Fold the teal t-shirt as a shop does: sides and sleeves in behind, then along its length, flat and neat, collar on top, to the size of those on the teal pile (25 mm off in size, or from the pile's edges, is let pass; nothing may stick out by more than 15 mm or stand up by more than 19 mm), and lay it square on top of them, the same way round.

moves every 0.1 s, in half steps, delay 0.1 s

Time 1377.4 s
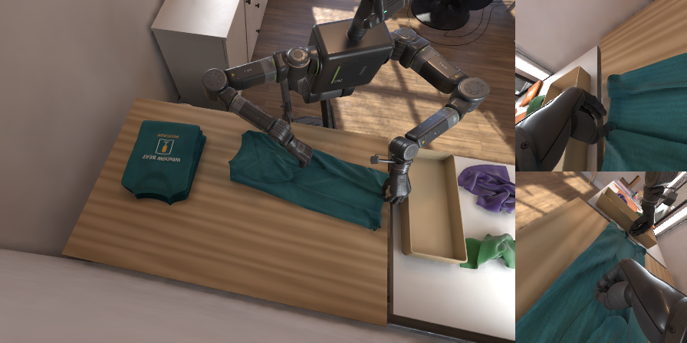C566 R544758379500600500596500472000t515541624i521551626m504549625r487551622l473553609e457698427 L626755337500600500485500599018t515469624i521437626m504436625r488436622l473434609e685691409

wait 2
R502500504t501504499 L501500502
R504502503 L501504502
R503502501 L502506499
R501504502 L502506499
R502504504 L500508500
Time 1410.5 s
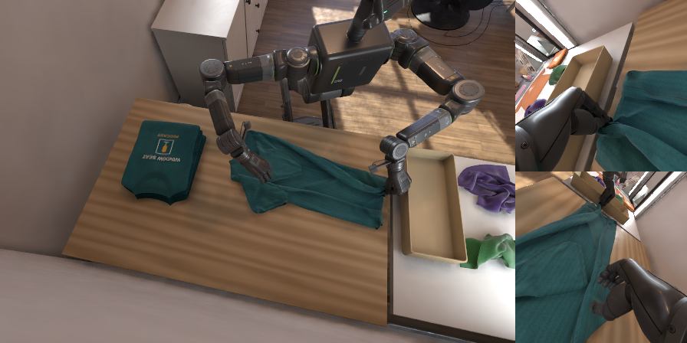C566 R500745357500600500593500463036t515521624i521572625m504572625r488573622l473575610e455696437 L629755341500600500444500583000t512452623i522453625m501449627r487453622l472451610e680690406

R507504517500474500500
R506506515500476500500
R506506515500478500500
R504504516500480500500
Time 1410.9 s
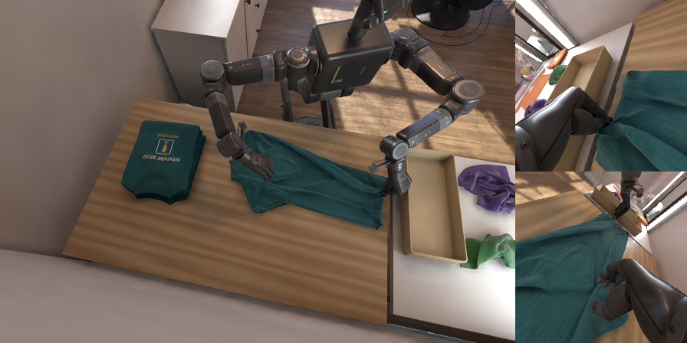C566 R501747360501600500598499481036t515521624i521572625m504572625r488573622l473575610e455697436 L629755341500600500444500583000t512452623i522453625m501449627r487453622l472451610e680690406

R505504513500480500500
R505504513500482500500
R506504511500484500500
hold
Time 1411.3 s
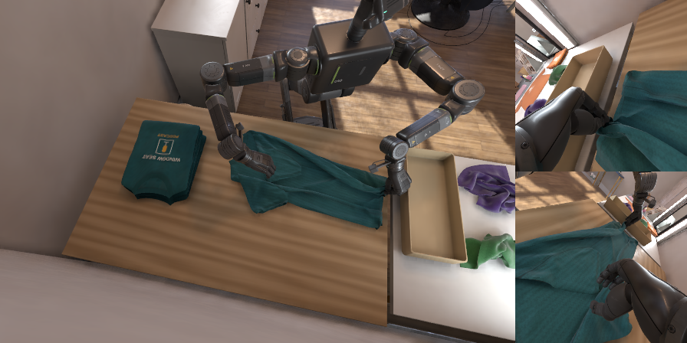C566 R502748363501600500600499495036t515521624i521572625m504572625r488573622l473575610e455697434 L629755341500600500444500583000t512452623i522453625m501449627r487453622l472451610e680690406

R502498504
R501496502500500500500
hold
R501498502
R502504504500498500500
R502508504
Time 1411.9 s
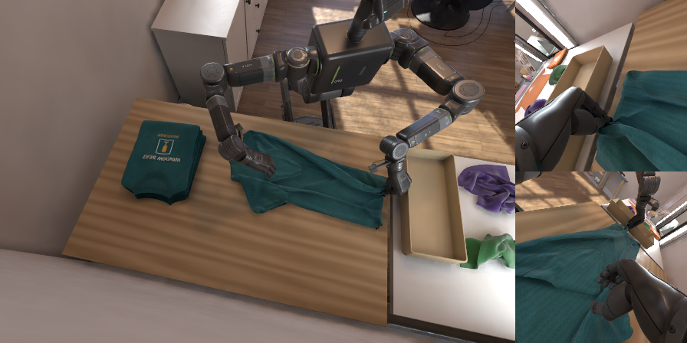C566 R502749363501600500600499498036t515521624i521572625m504572625r488573622l473575610e456697433 L629755341500600500444500583000t512452623i522453625m501449627r487453622l472451610e680690406

R502512504501496497500
R502516504500494496500
R502520504500494496500
R502520504500494496500
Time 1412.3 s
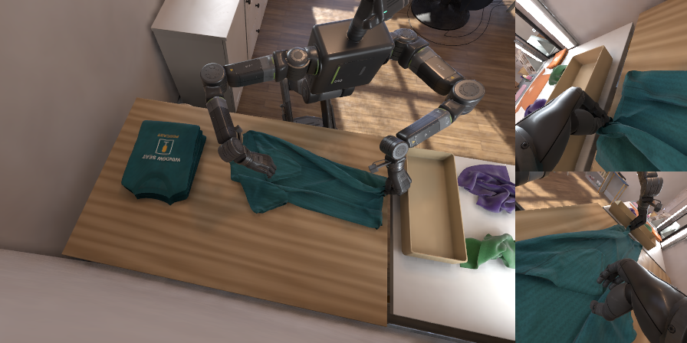C566 R502752364503600501600497501036t515521624i521572625m504572625r488573622l473575610e456697433 L629755341500600500444500583000t512452623i522453625m501449627r487453622l472451610e680690406

R501522502500494496500
R501522502
R504522503499498498500
R504520503499498498500
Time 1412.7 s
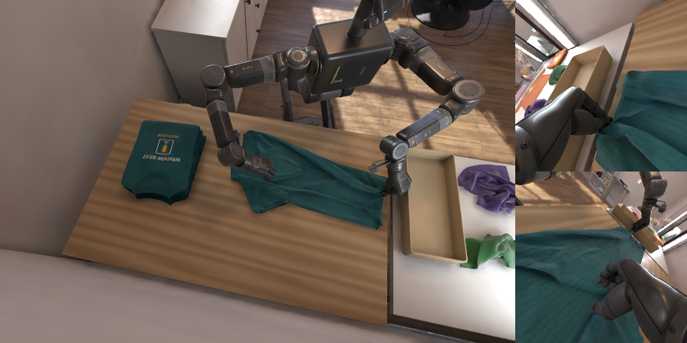C566 R502757364505600501600495504036t515521624i521572625m504572625r488573622l473575610e456698431 L629755341500600500444500583000t512452623i522453625m501449627r487453622l472451610e680690406

R501520502500498500500
R499518503500498500500
R501514502
R501510502
